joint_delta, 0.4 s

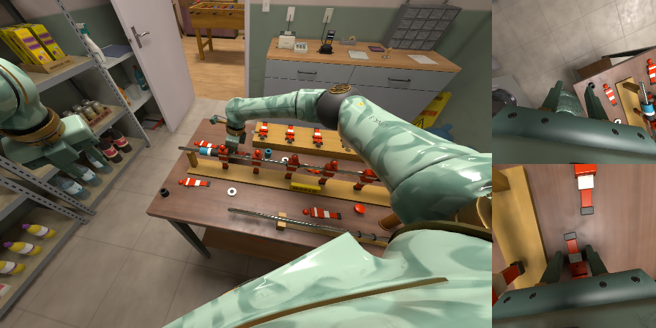R joints 87 25 -105 65 114 -71 -1, 592 -159 17, 10 15 -98, 87 -50 1, 43. L joints 80 41 -60 106 125 -140 -51, 500 219 213, 19 6 -98, 32 -95 0, 42. Torso joints 368. Base. Head -23 50. Camera 126 -30 520, 59 -25 -77, -39 -92 0

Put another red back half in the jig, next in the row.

R500499501498501499499472 L500500500500500500500501
